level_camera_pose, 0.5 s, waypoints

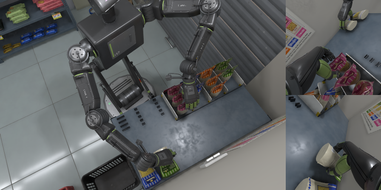R 66 1128 99, 8 98 -16, 90 0 45, 62, tips 15 9 124, 24 87 125, 6 86 125, -10 41 62, -21 40 56. L 189 1040 389, 0 100 1, -21 -1 98, 45, tips 15 -17 125, 21 -77 125, 4 -77 125, -13 -78 122, -28 -80 109. Base. Camera 1170, -4 92 39, 100 4 0
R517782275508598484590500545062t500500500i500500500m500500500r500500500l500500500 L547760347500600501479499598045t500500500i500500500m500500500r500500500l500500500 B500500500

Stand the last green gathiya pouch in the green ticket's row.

R519767287524593471578500563058t500501500i500499500m500499500r500500502l500500502 L547737350500600499491501600046
